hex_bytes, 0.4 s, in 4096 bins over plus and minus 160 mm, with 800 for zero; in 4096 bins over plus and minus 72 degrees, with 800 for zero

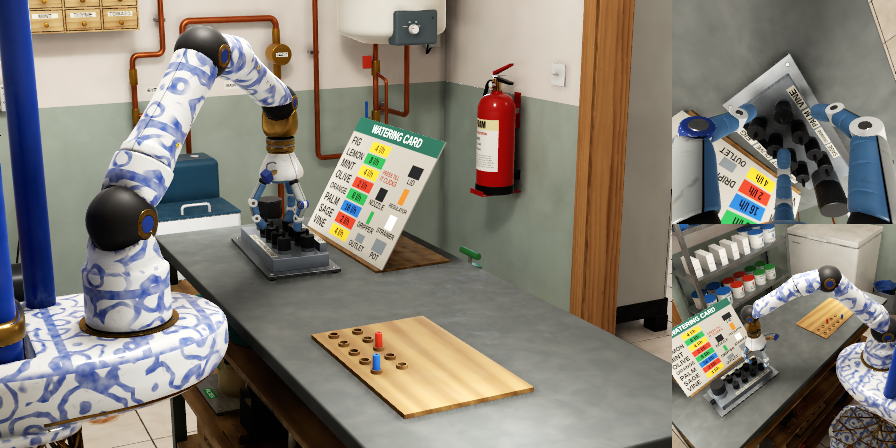R -120 509 1989, 0 100 0, -70 0 71, 70, tips 0 -43 146, 37 21 146, -37 21 146. Base. Camera 620, 0 25 97, 100 2 0

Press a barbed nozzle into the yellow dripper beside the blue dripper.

AF971F51B80080080070E800800800800800800800800800800800800
